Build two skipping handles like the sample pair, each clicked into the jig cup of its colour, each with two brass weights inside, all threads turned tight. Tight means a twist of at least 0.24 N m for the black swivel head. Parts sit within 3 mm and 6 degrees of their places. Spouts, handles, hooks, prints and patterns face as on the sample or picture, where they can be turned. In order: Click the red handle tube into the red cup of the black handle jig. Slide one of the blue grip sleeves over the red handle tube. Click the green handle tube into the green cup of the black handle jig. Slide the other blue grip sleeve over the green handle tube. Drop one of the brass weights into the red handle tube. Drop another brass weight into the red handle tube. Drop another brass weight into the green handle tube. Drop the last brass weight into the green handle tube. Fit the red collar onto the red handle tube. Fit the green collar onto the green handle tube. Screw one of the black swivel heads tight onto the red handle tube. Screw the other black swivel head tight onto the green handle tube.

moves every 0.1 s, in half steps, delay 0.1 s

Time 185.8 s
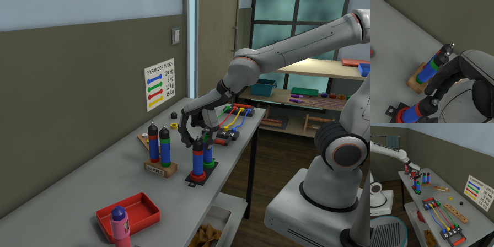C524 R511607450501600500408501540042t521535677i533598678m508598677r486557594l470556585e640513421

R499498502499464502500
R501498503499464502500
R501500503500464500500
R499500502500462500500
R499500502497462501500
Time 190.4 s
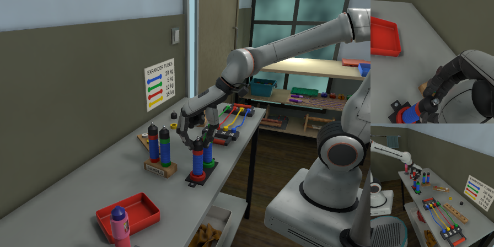C524 R511607450501600499401501511025t521544676i534591677m508590677r486560580l469559572e637512419

R500496500501538503500
R500496500500538500500
R500498500500536500500
R500498500500536500500
R502496501500538500500
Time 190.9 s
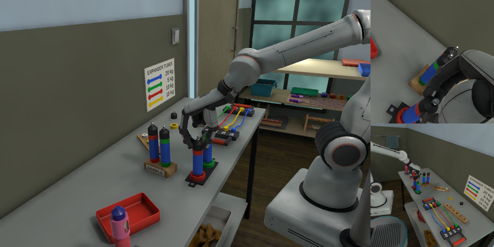C524 R511608450500600499412500548025t521544676i534591677m508590677r486561580l469559572e640513422

R500498500500544500500
R500498500500554500500
R499496502501560498500
R499498502501566498500
R499498502501582498500
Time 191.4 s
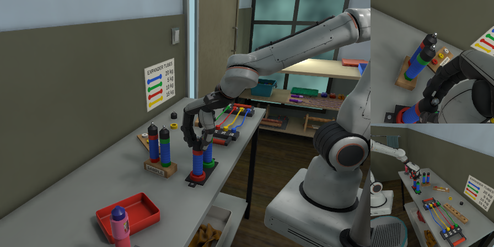C524 R511608450499600499442500582025t521544676i534591677m508590677r486561580l469559572e631510428

R499496502501596498500
R499496502499602497500
R499498502499604497500
R499498502499604497500
R498496504499604497500
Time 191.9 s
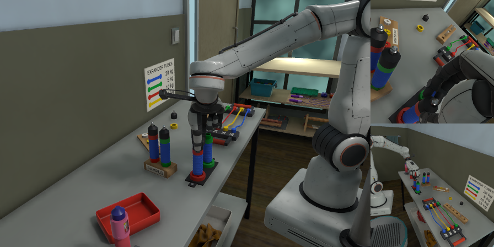C524 R510607450499600501539500592025t521544676i534590677m508590677r486561580l469559572e600509426

R500496504498602499500
R500496504498602499500
R500496504496602498500t506526492i497487496
R501496503496602498500
R503498503498602499500
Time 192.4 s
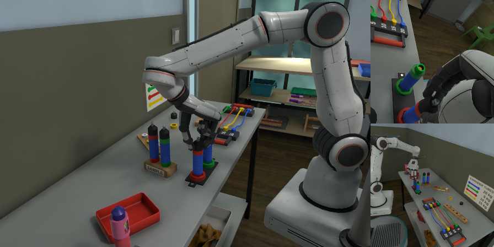C524 R509607450499600501595500530025t520544676i534590677m508590678r486561580l469559572e578516430

R503496503497596501500
R504496502496582500500
R504496500496558500500t511525492m500487495
R503496499497530503500t514525492i498489497m500486494
R502496496497512503500t516526492
